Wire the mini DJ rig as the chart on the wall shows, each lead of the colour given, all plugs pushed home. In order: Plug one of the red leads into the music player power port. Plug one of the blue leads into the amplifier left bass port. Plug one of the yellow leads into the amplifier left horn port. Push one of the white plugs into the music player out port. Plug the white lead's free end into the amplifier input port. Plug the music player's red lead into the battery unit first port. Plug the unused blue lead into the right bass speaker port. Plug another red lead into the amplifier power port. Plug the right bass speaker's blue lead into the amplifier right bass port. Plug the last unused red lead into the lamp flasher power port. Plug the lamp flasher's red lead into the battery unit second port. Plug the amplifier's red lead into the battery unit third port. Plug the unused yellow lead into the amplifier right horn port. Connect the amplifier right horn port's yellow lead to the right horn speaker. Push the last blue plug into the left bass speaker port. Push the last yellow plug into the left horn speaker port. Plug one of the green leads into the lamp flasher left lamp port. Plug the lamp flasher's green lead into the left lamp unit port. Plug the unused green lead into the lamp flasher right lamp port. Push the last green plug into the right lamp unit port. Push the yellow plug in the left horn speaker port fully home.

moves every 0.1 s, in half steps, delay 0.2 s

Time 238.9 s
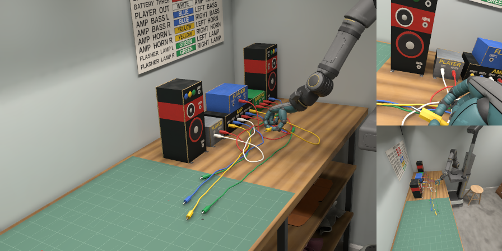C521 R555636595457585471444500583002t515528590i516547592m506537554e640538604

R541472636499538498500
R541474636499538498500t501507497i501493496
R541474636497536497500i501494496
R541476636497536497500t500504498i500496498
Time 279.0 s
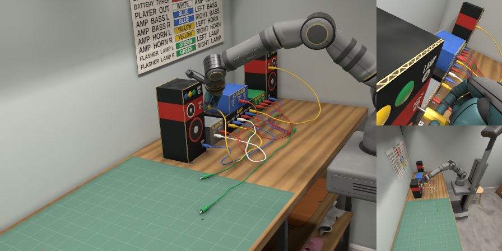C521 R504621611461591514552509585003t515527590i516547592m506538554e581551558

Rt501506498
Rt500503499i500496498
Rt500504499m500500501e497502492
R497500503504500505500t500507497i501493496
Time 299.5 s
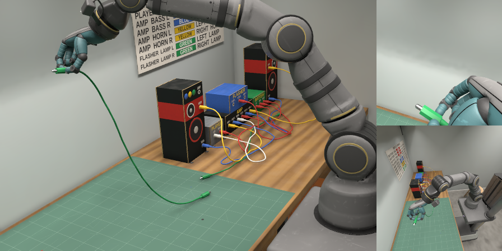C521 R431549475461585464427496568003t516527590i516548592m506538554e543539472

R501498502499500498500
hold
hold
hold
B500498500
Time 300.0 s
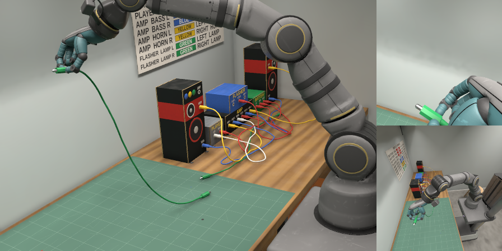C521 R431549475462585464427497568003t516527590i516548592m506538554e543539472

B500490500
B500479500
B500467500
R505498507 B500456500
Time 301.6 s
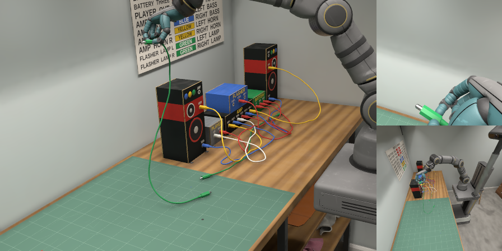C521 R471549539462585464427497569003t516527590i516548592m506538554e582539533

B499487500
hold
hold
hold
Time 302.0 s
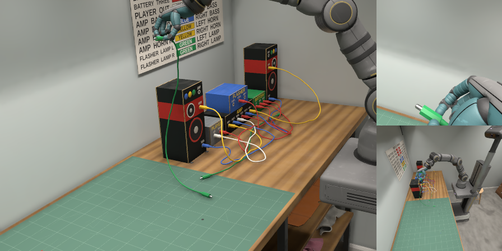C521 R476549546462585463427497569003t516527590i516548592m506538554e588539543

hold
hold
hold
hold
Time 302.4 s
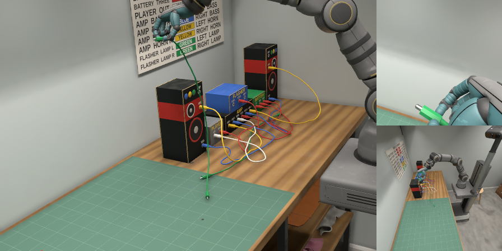C521 R476549546462585464427497569003t516527590i516548592m506538554e588539542

hold
hold
hold
hold
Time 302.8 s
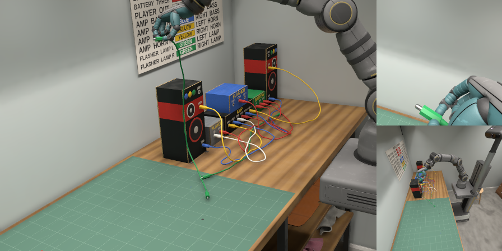C521 R476549545462585464427497569003t516527590i516548592m506538554e588539542

hold
hold
hold
hold
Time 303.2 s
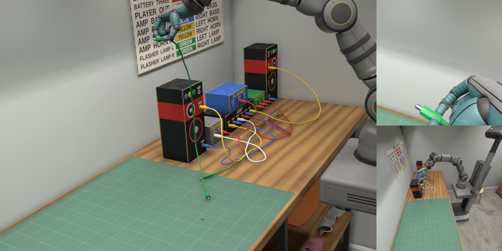C521 R476549545462585464427497569003t516527590i516548592m506538554e588539542

hold
hold
hold
R508492512499504504500
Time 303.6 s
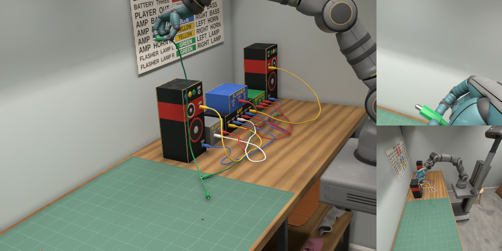C521 R476549545462585464427497569003t516527590i516548592m506538554e588539542

R519490523501508510500
R534500543502512518500
R547518560502516525500
R559540577503522531500
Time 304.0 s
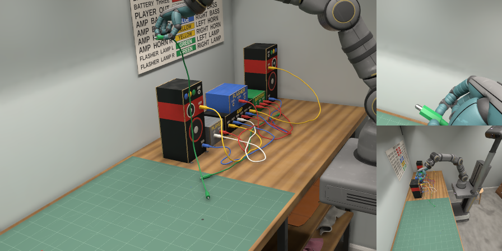C521 R477548547458584465429494570003t516527590i516548592m506538554e590538542

R567556587502526535500
R573568593501528538500
R575574597499530539500t499504498m500500501
R568570590498528537500
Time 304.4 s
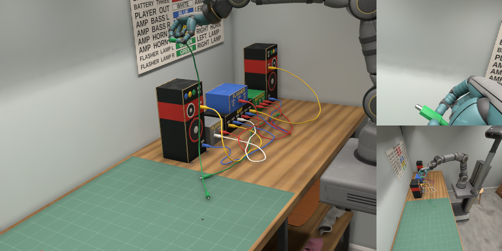C521 R485554559441576472440482578003t516527590i516548592m506538554e605532538

R560564580497524533500t500505498i501495498
R553562572496522529500i500496498m500500499
R555566578494524530500t500504498e504500486
R561572589491530533500m500499500
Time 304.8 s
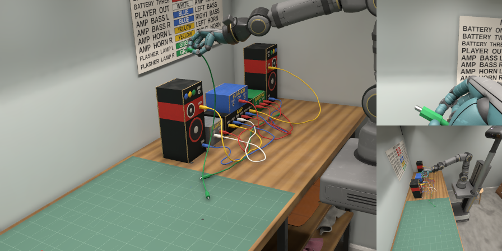C521 R495564573424562481456472585003t515527590i516548592m506538555e615530533

R566578595487532534500
R568580595484534531500
R566580595480536526500
R566580595475538519500
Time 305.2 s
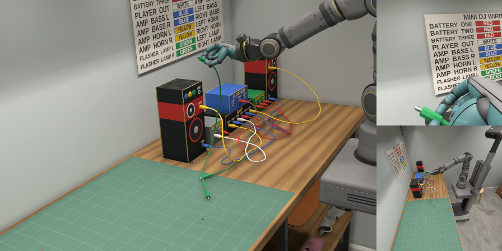C521 R504575586412546490475471592002t515527590i515548592m506537554e615530532

R564580596472538510500
R562580597469538503500
R560580596468538492500
R560578596469536485500
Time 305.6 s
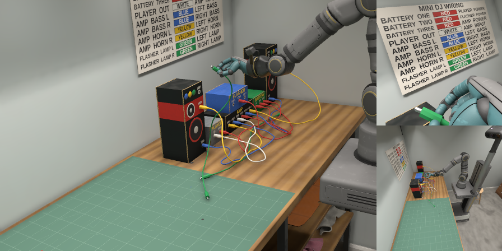C521 R514587602407536503496483598002t515527590i515548592m506537554e612531540

R558578596470534477500t501505498i501496498
R558576596474534473500i501495498m500501499
R556576597474532469500t501506498
R553576596475530466500t501507497i501494497
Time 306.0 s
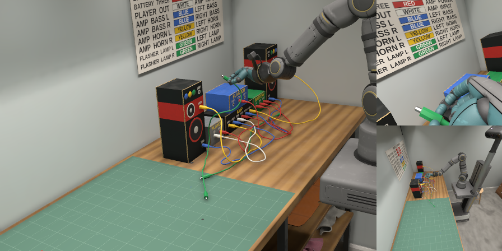C521 R523600617412545514515499599002t515527590i515548592m506537554e611532547

R549578597477530466500t501508497i501493496m500500499
R548578598480530462500i501492496
R544580599482530462500e447540555
R541580598484528461500
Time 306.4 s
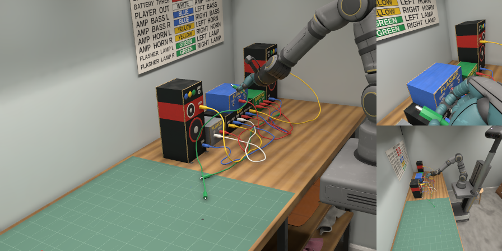C521 R532613633424562521532507594002t515528590i515548592m506538553e607535555

R534580594487526462500
R525578587487524464500
R509570573491520469500
R498560560492516477500
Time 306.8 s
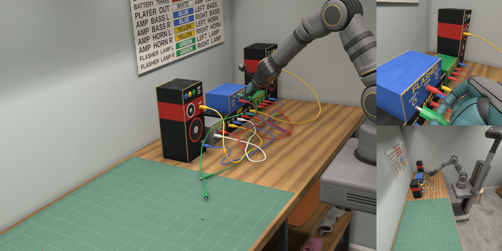C521 R539626649442578526548506588002t515528590i515547592m506538553e599542564

R491544541
R489530527
R491516516501502497500t501507497i502493496
R494508508t501505498i501495497
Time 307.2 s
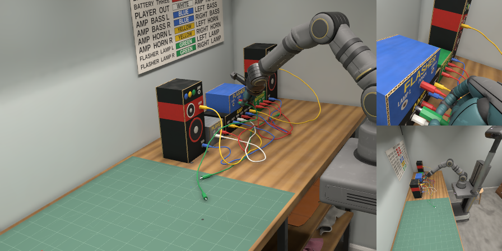C521 R539636658454585526555504583002t515528590i515547592m506538553e593553574

Rt501503499i501496498
R500500500m500500501
hold
Rt500504498
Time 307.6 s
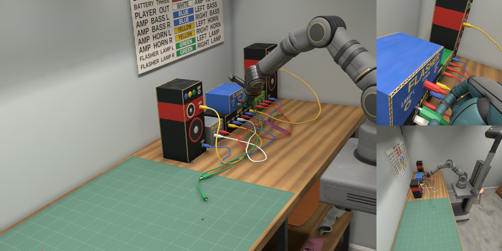C521 R538637660455585527556503583002t516528590i516548592m506538553e592556576

hold
hold
R497498503496498495500
R491496505488494485500t500505498
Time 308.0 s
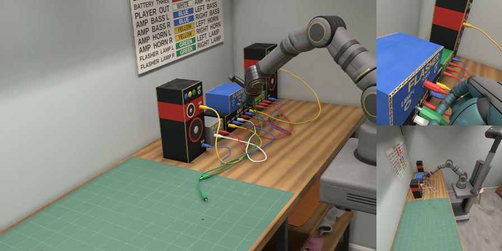C521 R538637659455585527556503583002t516527590i516548592m506538554e592556575

R490496508486494484500
R491498505489494487500
R493500505
R493500505
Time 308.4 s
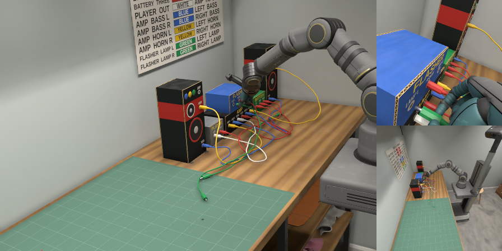C521 R537637660460589522554504584002t515527590i516548592m506538554e592557577

R491498505
R490498508
R491500505
hold
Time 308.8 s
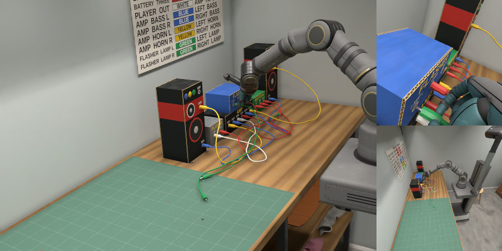C521 R536637661462590520553504585002t515528590i516548592m506538554e592559578

Rt502505498i501494497m500500499
Rt502506497
Rt502507497i501493496
Rt501508496i501492495
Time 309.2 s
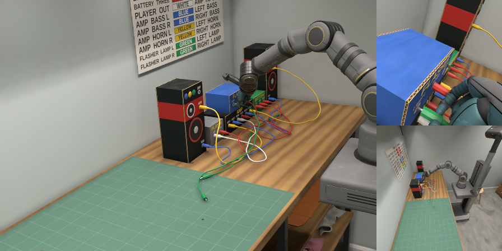C521 R536637661462590520553504585002t515528590i516548592m506538553e592560579

Rt502511495i502489493
R492498503501500504500t502514493i503486491
R490498501502500506500t502515492
R486498503505500507500i502485491
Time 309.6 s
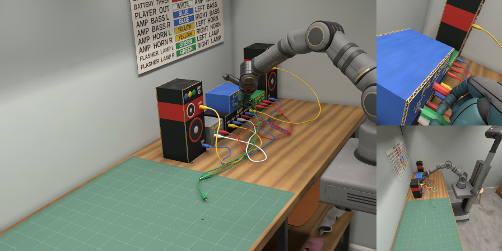C521 R536637661462590520553504585001t515528590i516547592m506538553e592560579

R484498503505500507500
R482498504
R480498505
R479498505
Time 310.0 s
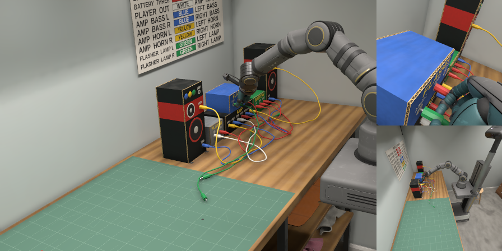C521 R535637662459588522554504584001t514529589i516548592m506538553e591560579

R479500506
R479500506
hold
hold
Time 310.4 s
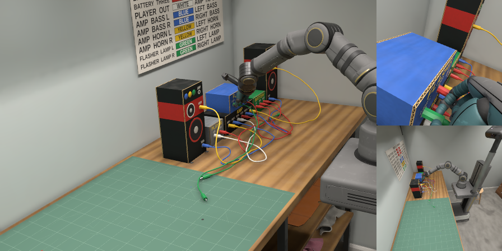C521 R534637662458588522554504584001t514529589i516548592m506538553e591561579

Rt505514493i503485490
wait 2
R494498502t503510496i502489494
R501500502t501503499i501496499
Rt500499500i499500500
R500498500t500499500i499501500
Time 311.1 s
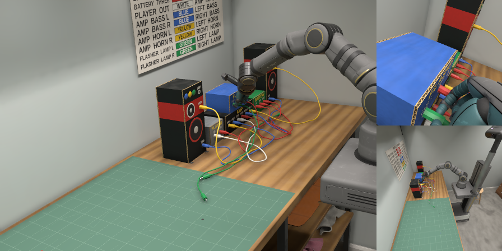C521 R533637662458588522554504584001t514529589i516548592m506538553e591561579

R505490496t500498499i499502499
R511480490t500498500i500503499
R522466477501496502500t500497500i499503499
R529456462500488506500i499504500m500500501
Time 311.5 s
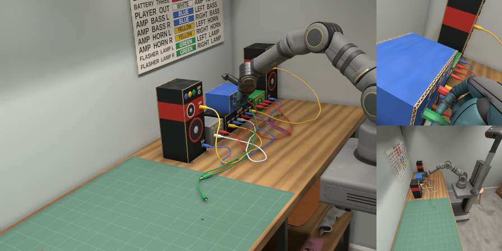C521 R534637662458588522553504585004t513527590i516550593m506538553e591560579

R532452446500476511500t500497501i499505500m500499505
R533454433498464513500t501499501m500500505
R529462422498458518500m500500505
R524470417500454517500t501500500m499500505
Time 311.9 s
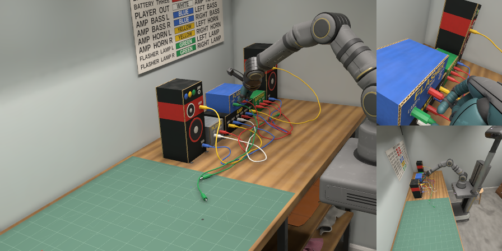C521 R537631657454587520549505587009t513524590i515554592m506537554e596552575

R517480422500458517500
R510486433501464515500m500500503
R508496438498470511500e530476472
R504502439498470511500m500500501e561488499
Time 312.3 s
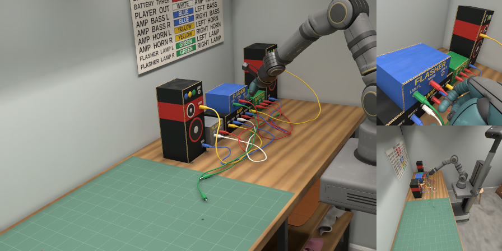C521 R541625645443582509527508596010t514523590i514556592m505537561e604541566

R503502437500470511500e591498523
R500498434503466514500e607508532
R493494428505462515500e615518538
R489492421507456519500e621534542
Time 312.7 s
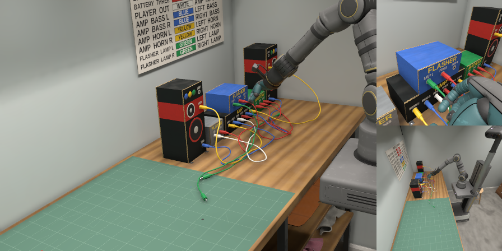C521 R542625635438578499510510599011t514523590i514556592m505537562e612539564

R484492414509454520500e620548544
R481492411511452519500
R477496411511450519500
R473500412512450517500
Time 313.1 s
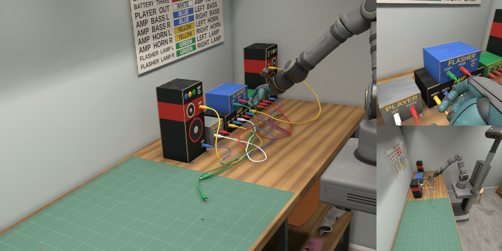C521 R540625622433573487488507599011t514523590i514556592m505537562e629542570

R471506413512450517500
R467508414514450514500
R465512413515450512500
R463514413514450510500
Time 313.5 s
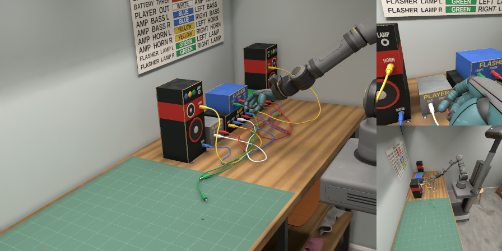C521 R537624607432569473462498592011t514523590i514556592m505537562e642552576

R459516415515450507500
R457518415515452507500
R454520419517452505500
R452522419515452501500
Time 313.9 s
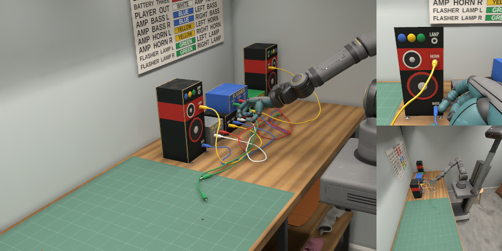C521 R531626593437568461439488578011t514523590i514556592m505537562e646562583

R450522420516450498500
R448524421516450497500
R445526422516450497500
R443528425515450495500
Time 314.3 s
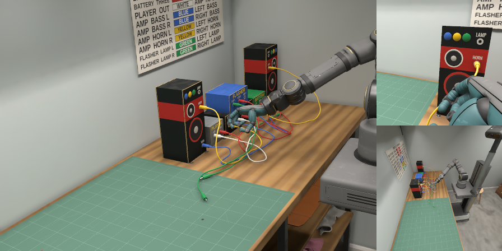C521 R524630580448571452421481558011t514523590i514556592m505537562e640569588

R440528428514450493500
R438530429514452491500
R437534431513452489500
R436536434513452489500
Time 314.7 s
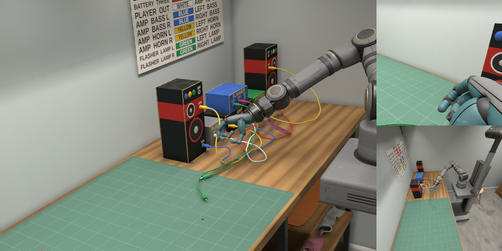C521 R517634569462575446409479535011t514523590i514556592m505537562e627572593

R435540436511452488500
R434544441510452486500
R436548444510452486500
R438552450509454484500
